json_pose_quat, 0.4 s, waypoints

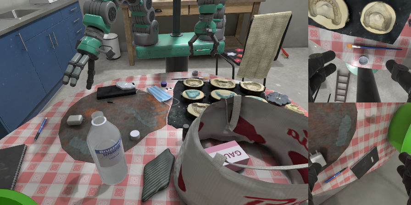R 771 -425 208, 56 -33 -76, 79 -6 60, 124, tips 0 -71 146, 12 70 147, -12 70 147. L 451 55 150, 0 0 -100, -6 -100 0, 81, tips 0 51 145, 12 -46 146, -12 -46 146. Camera 1321 -197 515, -81 1 -59, 5 100 -5
{"right": {"position": [0.771, -0.425, 0.208], "rotation": [0.326, 0.719, 0.604, 0.112], "gripper": 0.124, "thumb": [0.000, -0.071, 0.146], "index": [0.012, 0.070, 0.147], "middle": [-0.012, 0.070, 0.147]}, "left": {"position": [0.451, 0.055, 0.150], "rotation": [0.000, -0.999, 0.032, -0.001], "gripper": 0.081, "thumb": [0.000, 0.051, 0.145], "index": [0.012, -0.046, 0.146], "middle": [-0.012, -0.046, 0.146]}}

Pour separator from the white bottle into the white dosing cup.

{"right": {"position": [0.803, -0.428, 0.189], "rotation": [0.351, 0.769, 0.495, 0.203], "gripper": 0.125, "thumb": [0.000, -0.072, 0.145]}, "left": {"position": [0.421, 0.046, 0.115], "rotation": [0.000, -0.999, 0.032, 0.000], "gripper": 0.069, "thumb": [0.000, 0.045, 0.145], "index": [0.012, -0.041, 0.146], "middle": [-0.012, -0.041, 0.146]}}
